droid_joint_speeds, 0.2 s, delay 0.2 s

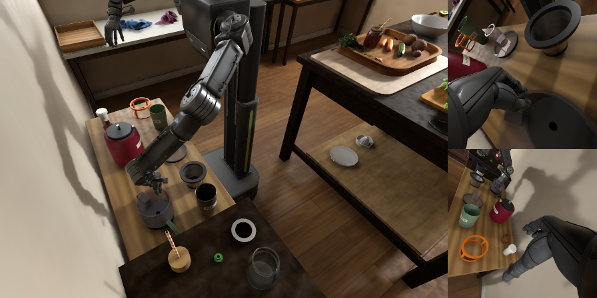R joints 72 105 -81 112 131 -54 -64, 372 -400 368, 8 12 -99, 57 81 14, 81, tips 13 -10 103, 18 89 104, 3 90 105, -11 90 102, -24 88 86. L joints 70 39 -117 51 129 -60 -124, 496 330 77, 12 21 -97, 49 84 24, 3, tips 12 -30 105, 20 -44 106, 5 -47 105, -8 -34 56, -18 -33 50. Torso joints 837. Base. Camera 547 915 887, -35 -58 -73, -86 51 0

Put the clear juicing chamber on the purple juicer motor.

[0.00, 0.01, 0.00, 0.01, 0.00, -0.01, 0.00, 0.00, 0.000, 0.000, 0.000, 0.000, 0.000, 0.000, 0.000, 0.000, 0.000, 0.000, 0.000, 0.000, 0.000, 0.000, 0.000, 0.47, 0.26, -0.25, 0.58, -0.02, -0.01, 0.28, 1.00, 0.010, -0.039, -0.030, -0.005, 0.020, -0.012, -0.003, 0.011, -0.009, 0.000, 0.000, -0.006, 0.005, 0.000, -0.001, -0.003, 0.000, 0.000, 0.00]
